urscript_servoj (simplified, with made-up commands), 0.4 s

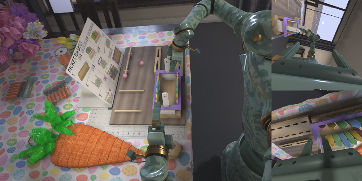R joints 96 66 -77 134 -140 109 32, 464 -264 123, 29 0 -96, 0 100 0, 31. L joints 93 71 -76 110 -22 60 -11, 484 159 304, 0 -100 0, 1 0 100, 110. Torso joints 194. Base. Camera 390 654 1011, 20 -64 -74, -98 -11 -16
right: servoj([1.6694, 1.1579, -1.3361, 2.3374, -2.4448, 1.8960, 0.5532])
right: rq_move(183)
left: servoj([1.6216, 1.2322, -1.3312, 1.9267, -0.3829, 1.0430, -0.1917])
left: rq_move(0)
set_torso([0.194])
set_base([0.000, 0.000, 0.0000])

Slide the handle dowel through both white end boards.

right: servoj([1.8728, 1.1236, -1.2707, 2.2662, -2.3307, 2.0899, 0.3737])
